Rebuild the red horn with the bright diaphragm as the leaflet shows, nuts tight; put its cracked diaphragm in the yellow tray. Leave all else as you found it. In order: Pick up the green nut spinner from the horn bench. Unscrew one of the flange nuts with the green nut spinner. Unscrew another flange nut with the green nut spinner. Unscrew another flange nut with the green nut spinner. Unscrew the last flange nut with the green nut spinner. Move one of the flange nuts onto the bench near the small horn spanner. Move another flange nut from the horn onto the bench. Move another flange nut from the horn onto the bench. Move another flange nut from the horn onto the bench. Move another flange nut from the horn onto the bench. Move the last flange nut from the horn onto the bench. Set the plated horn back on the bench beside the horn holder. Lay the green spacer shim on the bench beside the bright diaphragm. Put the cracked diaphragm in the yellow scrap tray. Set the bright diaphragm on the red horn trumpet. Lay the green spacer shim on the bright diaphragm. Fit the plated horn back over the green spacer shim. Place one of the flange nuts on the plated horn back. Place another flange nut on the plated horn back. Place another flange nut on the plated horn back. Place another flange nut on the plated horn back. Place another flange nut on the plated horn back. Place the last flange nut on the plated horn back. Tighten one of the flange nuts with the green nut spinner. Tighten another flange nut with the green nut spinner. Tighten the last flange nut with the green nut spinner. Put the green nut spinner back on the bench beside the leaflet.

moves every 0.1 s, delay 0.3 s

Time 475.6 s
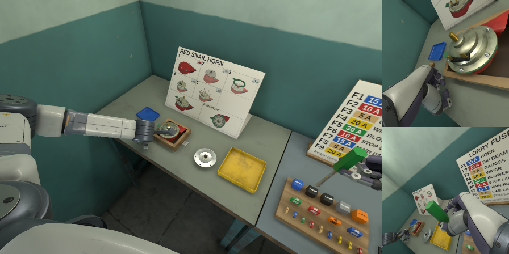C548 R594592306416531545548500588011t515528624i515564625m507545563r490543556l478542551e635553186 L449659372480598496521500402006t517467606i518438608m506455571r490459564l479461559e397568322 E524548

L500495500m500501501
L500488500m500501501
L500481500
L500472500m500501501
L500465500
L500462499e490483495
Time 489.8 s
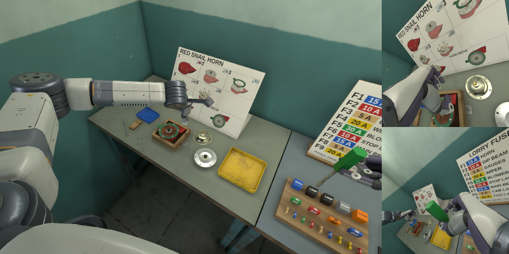C548 R594592306416531545548500588011t515528624i515564625m507545563r490543556l478542551e635553186 L494629383500600500481500402018t517477606i517430608m506456575r490460566l478461559e412562333 E524548

L460502507500510499500
L465506506500510500500t500498500
L471512505500509500500t499500499i500503499m500500499r500500499
L480518503500508500500t500499500i500501500r499500500
L487520502500507500500t500498499i500502499r500500499
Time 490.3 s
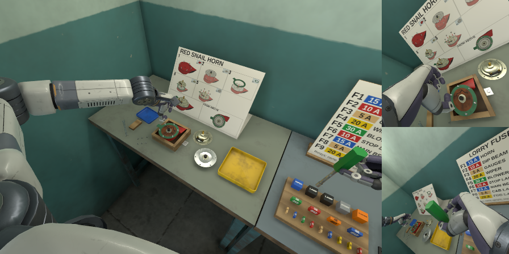C548 R594592306416531545548500588011t515528624i515564625m507545563r490543556l478542551e635553186 L473629386500600500463500407015t518474607i518433608m506456575r490460566l478461559e395558322 E524548

L494517501t500499500i499499500r500500501
L497510501500502500500m500500501
L500505500i500499501
hold
Rt502511498i502487496
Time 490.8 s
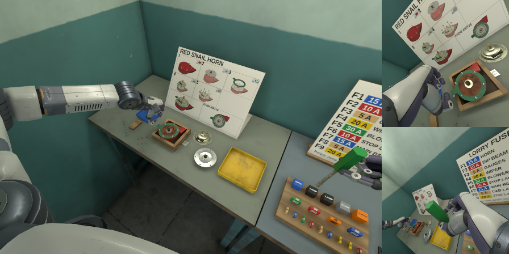C548 R594592306416531545548500588011t515528624i515564625m507545563r490543556l478542551e635553186 L463637388500600500451500413012t517472606i518434607m506456574r490460566l478461559e391559318 E524548

hold
hold
L500504500500501500500e502498502
L500508500
L500514500500501500500
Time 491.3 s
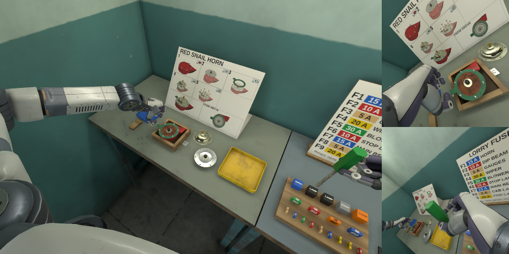C548 R594592306416531545548500588012t515528624i515564625m507545563r490543556l478542551e635553186 L463638388500600500451500413013t517473606i518433608m506456575r490460566l478461559e391559318 E524548

L500518499500501500500
L500518500500501500500
L500515500
L499510500
L500505500
